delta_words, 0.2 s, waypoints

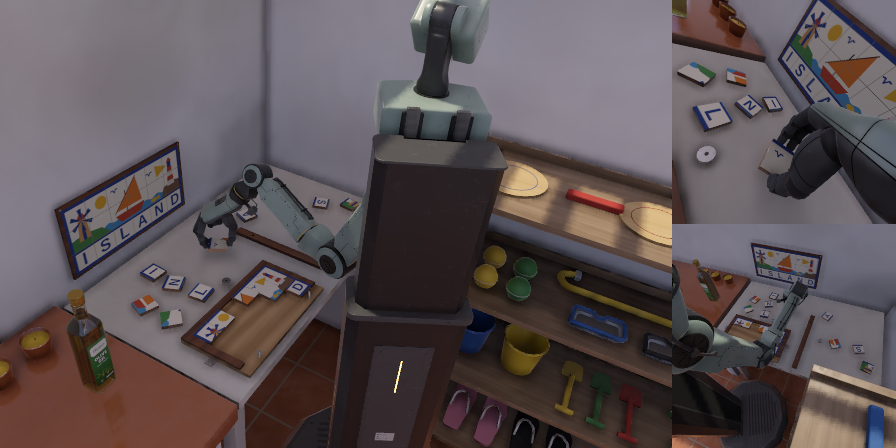R -284 1065 1327, -1 100 0, -100 -1 -9, 51, tips 19 20 149, 31 90 150, 8 90 150, -14 52 67. Base. Camera 1145, 5 59 81, 100 -8 0

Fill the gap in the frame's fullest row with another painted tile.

R right 23 down 1 near 54 cw 8 close 15t501514498i499493499m500493498r500500500 B500500500
